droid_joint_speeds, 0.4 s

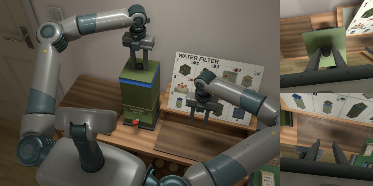R joints 106 48 -103 117 -81 85 -116, 535 -238 175, 0 0 -100, 6 -100 0, 46. L joints 119 20 -99 84 -63 94 -114, 618 71 362, 0 0 -100, 6 -100 0, 42. Torso joints 743. Base. Camera -257 -295 1175, 64 27 -72, 35 -94 -4

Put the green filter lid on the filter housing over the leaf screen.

[0.00, 0.00, 0.00, 0.00, 0.00, 0.00, 0.00, 0.64, 0.08, 0.01, 0.04, -0.07, 0.06, 0.11, -0.04, 0.64, 0.000, 0.000, 0.000, 0.000]
